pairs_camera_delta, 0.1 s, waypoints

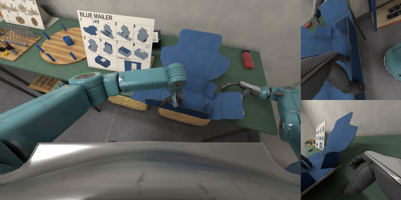R 431 -31 618, -80 44 40, -23 -85 47, 70, tips 15 5 125, 21 90 126, 4 90 125. L 92 16 576, -45 46 77, -84 7 -53, 96, tips 22 -7 124, 22 -116 120, 2 -126 122. Base. Head 0 63. Camera 1367, 0 -45 -89

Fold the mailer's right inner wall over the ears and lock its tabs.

R: position x=-31 y=-22 z=+13 rotation rx=-2.2 ry=+1.5 rz=+12.5 grip=+1 thumb thumb_x=+0 thumb_y=+0 thumb_z=+0 index index_x=+0 index_y=+0 index_z=+0 middle middle_x=+0 middle_y=+0 middle_z=+0 | L: position x=-7 y=+6 z=+8 rotation rx=-1.6 ry=-3.0 rz=+1.9 grip=-1 thumb thumb_x=-1 thumb_y=-2 thumb_z=+0 index index_x=+0 index_y=-2 index_z=+0 middle middle_x=+3 middle_y=+2 middle_z=+2 | base forward=+0 left=+0 turn_left=+0.0 | head pan=+0.0 tilt=-0.1
